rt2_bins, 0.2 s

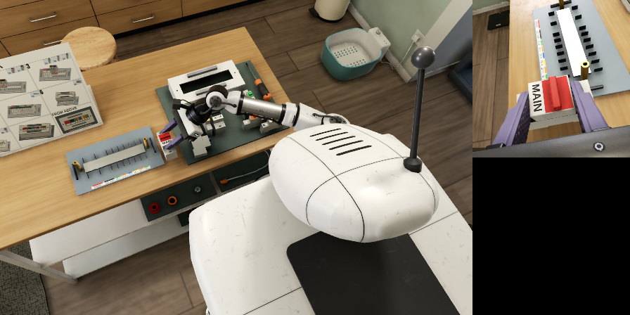R 642 146 112, -1 78 -62, 100 1 0, 45. Base. Camera 74 230 1118, 38 -24 -89, -40 -91 8

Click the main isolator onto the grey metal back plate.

0 134 161 143 128 128 128 174 128 128 128
